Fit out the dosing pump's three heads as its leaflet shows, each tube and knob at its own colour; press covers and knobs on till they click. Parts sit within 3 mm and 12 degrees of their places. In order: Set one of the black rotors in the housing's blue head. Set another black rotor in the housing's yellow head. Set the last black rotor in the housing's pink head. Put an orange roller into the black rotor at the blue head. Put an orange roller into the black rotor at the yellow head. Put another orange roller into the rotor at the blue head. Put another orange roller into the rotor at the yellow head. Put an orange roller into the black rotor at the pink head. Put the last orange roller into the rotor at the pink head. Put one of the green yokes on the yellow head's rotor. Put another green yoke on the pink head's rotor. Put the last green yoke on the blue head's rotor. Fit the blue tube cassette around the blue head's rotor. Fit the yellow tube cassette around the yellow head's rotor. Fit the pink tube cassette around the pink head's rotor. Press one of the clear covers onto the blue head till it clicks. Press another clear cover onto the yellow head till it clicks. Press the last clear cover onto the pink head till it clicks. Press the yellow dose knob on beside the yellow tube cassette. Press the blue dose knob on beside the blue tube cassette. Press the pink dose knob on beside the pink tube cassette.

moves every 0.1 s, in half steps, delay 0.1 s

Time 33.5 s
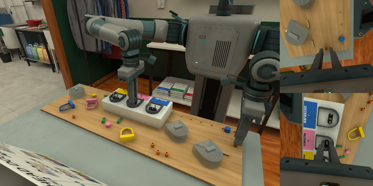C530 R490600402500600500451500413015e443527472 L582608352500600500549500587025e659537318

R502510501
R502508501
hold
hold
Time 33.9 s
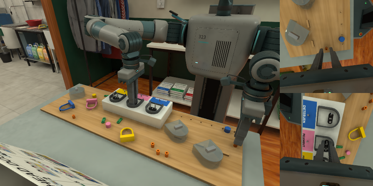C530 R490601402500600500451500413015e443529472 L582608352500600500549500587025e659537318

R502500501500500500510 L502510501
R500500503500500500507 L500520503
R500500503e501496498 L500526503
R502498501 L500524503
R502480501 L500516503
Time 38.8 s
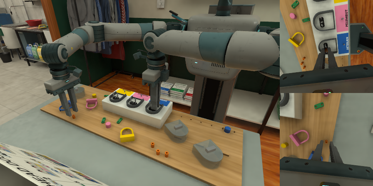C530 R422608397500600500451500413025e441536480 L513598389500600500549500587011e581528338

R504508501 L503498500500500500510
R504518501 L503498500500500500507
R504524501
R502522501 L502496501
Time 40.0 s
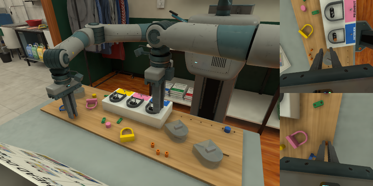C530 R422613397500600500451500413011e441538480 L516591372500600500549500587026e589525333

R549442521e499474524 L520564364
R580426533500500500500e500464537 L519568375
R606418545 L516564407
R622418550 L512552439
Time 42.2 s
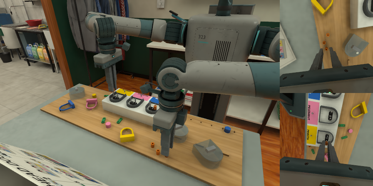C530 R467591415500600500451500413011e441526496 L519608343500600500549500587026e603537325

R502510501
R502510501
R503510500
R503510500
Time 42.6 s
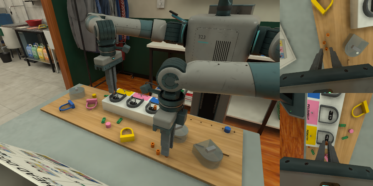C530 R467593415500600500451500413011e441527496 L519608343500600500549500587026e603537325

R504510501
R504512501
R504512501
R503512500
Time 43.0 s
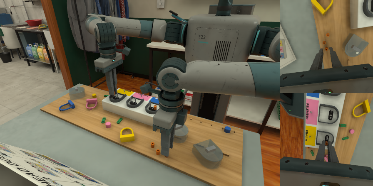C530 R467596415500600500451500413011e441529496 L519608343500600500549500587026e603537325

R502510501
R502508501
hold
hold
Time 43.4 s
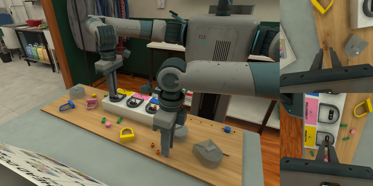C530 R467598415500600500451500413011e440530496 L519608343500600500549500587026e603537325

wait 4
R504496501
hold
hold
R503498500
hold
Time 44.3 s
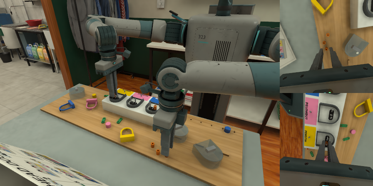C530 R467598415500600500451500413011e440530496 L519608343500600500549500587026e603537325

R503498500
R503498500500500500510 L502504501
R503498500500500500508 L503514502
L504522501
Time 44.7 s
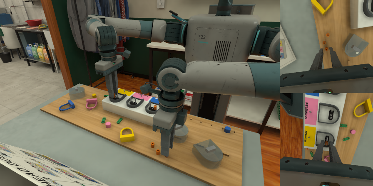C530 R467598415500600500451500413019e440530496 L519609343500600500549500587026e602538325

L503526500
R504486501 L503520500
R503466502
R501448518 L503502502500500503474
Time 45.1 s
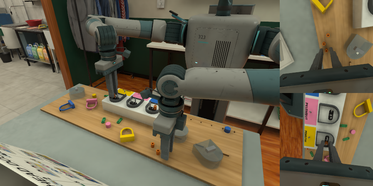C530 R467596415500600500451500413019e441529496 L519613343500600500549500587026e602540325

R497442548
R495460585500500500508
R488492618
R487540627 L501490506
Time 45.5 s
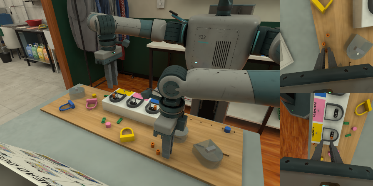C530 R466589425500600500451500413027e441527503 L520613343499600500549500587011e603540325

R490582609e518548615 L499472512
R496598574e514542575 L494452535e480466510
R500588540 L488432568
R503560517 L480422599
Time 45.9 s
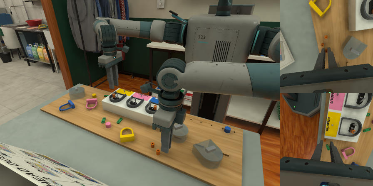C530 R464604443500600500451500413027e444536525 L518606348499600500549501587011e601535326

R502532507 L475420623
L472424636501500498500
L472428643
L474440640
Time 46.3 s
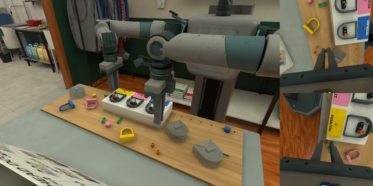C530 R464608443500600500451500413027e444538526 L514595368500600500549500587011e593528331

L475454628
L481478600
L489502566
L495514534
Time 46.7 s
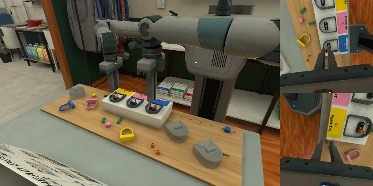C530 R464608443500600500451500413027e444538526 L509588389500600500549500587011e580522340

hold
L502504504
hold
hold
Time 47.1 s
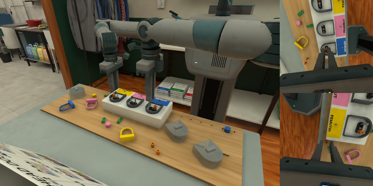C530 R464608443500600500451500413027e444538526 L508590392500600500549500587011e578523342

hold
L503502500
L503506500
L503510502
L503510502
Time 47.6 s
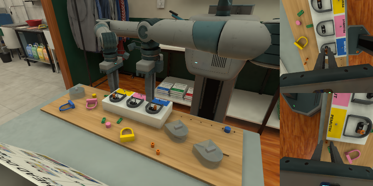C530 R464608443500600500451500413027e444538526 L508590392500600500549500587011e577523342

L502510501
L503510500
L503512500
L503512500
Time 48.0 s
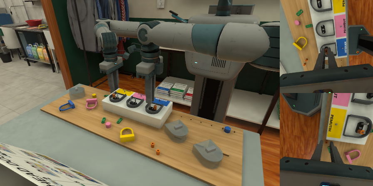C530 R464608443500600500451500413027e444538526 L508593392500600500549500587011e577525342

L503512500
L503512500
L503512502
L503510502
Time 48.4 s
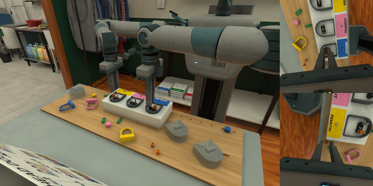C530 R464608443500600500451500413027e444538526 L508595392500600500549500587011e577526341

L503510502
L503510500
L503510500
hold
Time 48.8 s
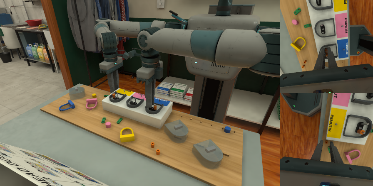C530 R464608443500600500451500413027e444538526 L508597392500600500549500587011e577527341

hold
R502508501 L503500500500500500510
R500518500 L503500500500500500508
R503526500
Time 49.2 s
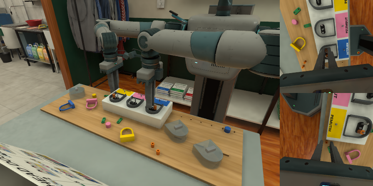C530 R464609443500600500451500413027e444538526 L508598392500600500549500587020e577528341

R503524500 L502494501
R503516500 L502478501
R503506500499500502473 L502458497
L505448476
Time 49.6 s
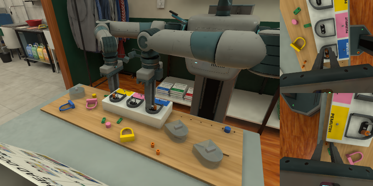C530 R463613443500600500451500413027e444539526 L508597392500600500549500587019e577527341

L509454450500500500503
L512480409
R503494500 L514506376500500500507
R503476500 L515534357
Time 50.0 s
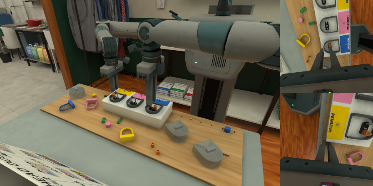C530 R464613443500600500451500413011e444539526 L509590384500600500549500587022e581524339

R503452500 L515550355
R505414494 L514564362
R506384485 L513568373
R512366467e493442452 L513566405
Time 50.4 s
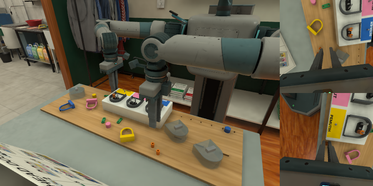C530 R464604442500600499451499413011e444536525 L511599356500600501549499587026e593533330

R519366444 L509554437
R528394411 L505534469
R534432386
R535486377
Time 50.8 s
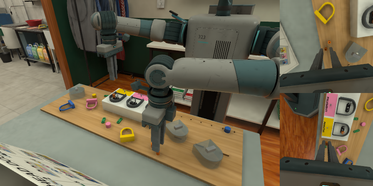C530 R466584434500600499451499413011e443527515 L512608346500600501549499587026e596537328

R534526386
R525548422
R515548459
R508532486
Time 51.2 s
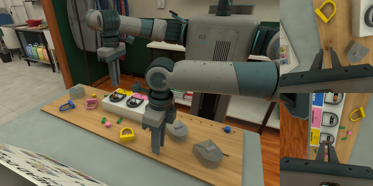C530 R471585414500600501451501413011e441524493 L512609345500600500549500587026e596537328

hold
R503504500 L503498502
hold
hold
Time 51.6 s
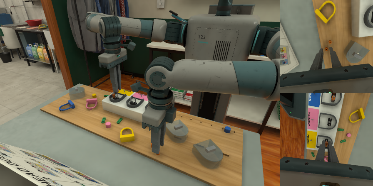C530 R472590412500600500451499413011e441526492 L512608345500600500550500587026e596537328

hold
hold
R503500502
R503504500e501496496
R503508500
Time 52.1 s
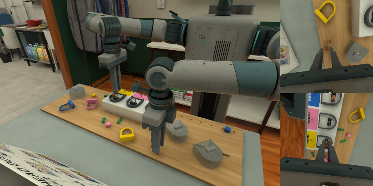C530 R472590412500600500451500413011e441526492 L512608345500600500549500587026e596537328

R503510500
R503510500
R503512500
R503510500
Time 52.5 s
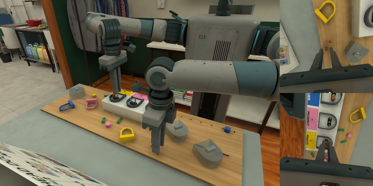C530 R472592412500600500451500413011e441526491 L512608345500600500549500587026e596537328

R503510502
R503510502
R502512501
R503512500
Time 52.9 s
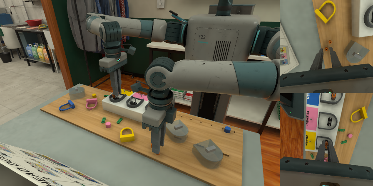C530 R472594412500600500451500413011e441527492 L512608345500600500549500587026e596537328

R503512500
R504510501
R504510501
R503508500
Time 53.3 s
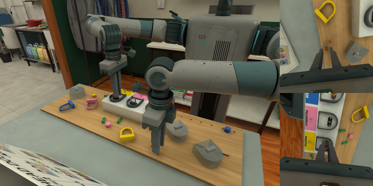C530 R472597412500600500451500413011e441528491 L512608345500600500549500587026e596537328

hold
hold
hold
R503498502500500500510 L503508500
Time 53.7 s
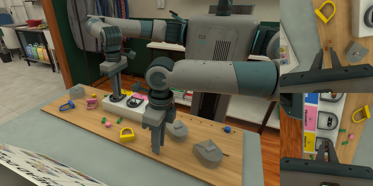C530 R472598412500600500451500413011e441529491 L512608345500600500549500587026e596537328

R503498502500500500508 L503518500
L504526501
R503494500 L503524500
R503478500
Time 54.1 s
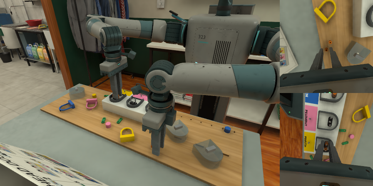C530 R472598412500600500451500413019e441529491 L513612345500600500549500587026e596540328

R500460503 L503506500499498502474
R493446517500494500500
R480444537500484500505
R459464569500472500500 L503498502500500500500
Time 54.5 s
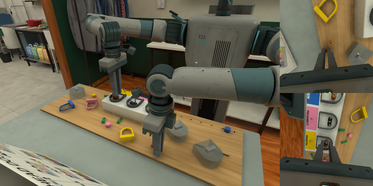C530 R471593413500600500452500412019e441527493 L512613345500600500549500587010e596540328

R442494596500460500504e505518608 L502496504
R433530612502456501500 L500480507
R433556612502456501500 L497462515
R444578597502462501500 L488440541e477460515
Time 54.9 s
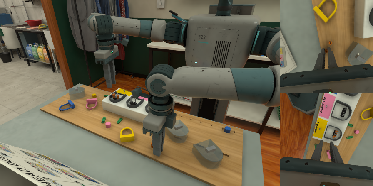C530 R462590427500600499471499404028e442529510 L512613346500600500549500587011e596540328

R455590579502468501500 L479428569
R472582552502478501500 L470424599
R486566529 L461428618
R496538509 L458436628
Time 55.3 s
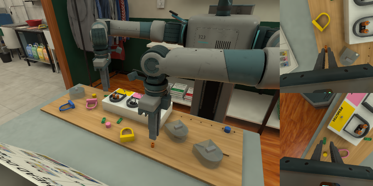C530 R453607443500600500492500400028e445539528 L508600359500600499549501587011e588530333

L456442631
L458450635
L456456634
L459468626
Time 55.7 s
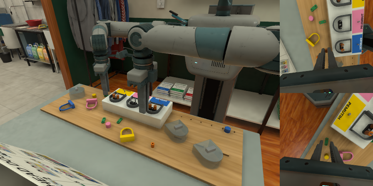C530 R452610443500600500493500400028e445540528 L500590382500600499549500587011e574524345

L464482610
L476502577
L488516543
L498518516
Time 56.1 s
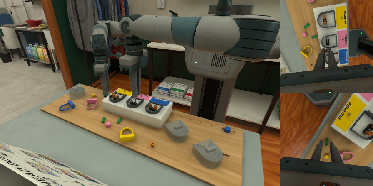C530 R452610444500600500493500400028e445540528 L493588399500600499549501587011e565523354

hold
hold
hold
hold
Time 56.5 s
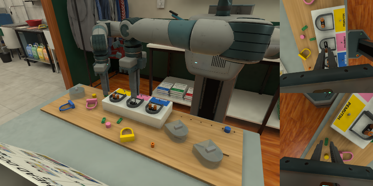C530 R452610443500600500493500400028e445540528 L493590400500600500549500587011e565524354

L502502501
L502506501
L502510501
L503510500
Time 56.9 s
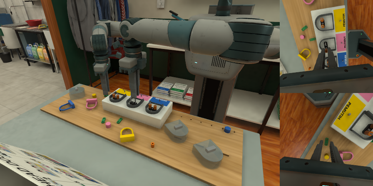C530 R452610443500600500493500400028e445540528 L493591401500600500549500587011e564524354

L503510500
L503512500
L503514500
L503514500
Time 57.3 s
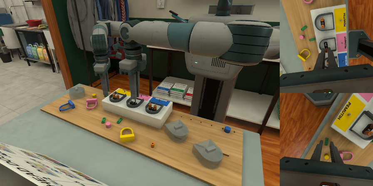C530 R452610443500600500493500400028e445540528 L493593400500600500549500587011e564526354

L503510500
L503510502
L503510502
L503512502
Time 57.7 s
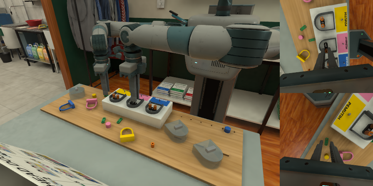C530 R452610443500600500493500400028e445540528 L493595400500600500549500587011e564527354

L503512500
L503510500
L503506500
hold
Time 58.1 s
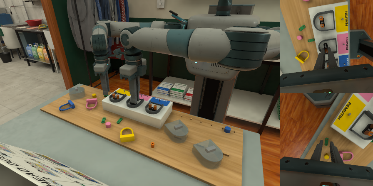C530 R452610443500600500493500400028e445540528 L493598401500600500549500587011e564528354

hold
L503498500500500500510
L503498500500500500508
hold
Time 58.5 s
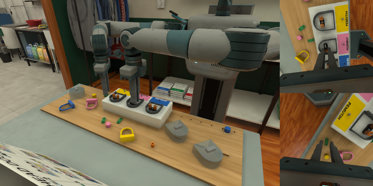C530 R452610443500600500493500400028e445540528 L493598401500600500549500587019e564528354

hold
L502494501
L502478501
L505460496
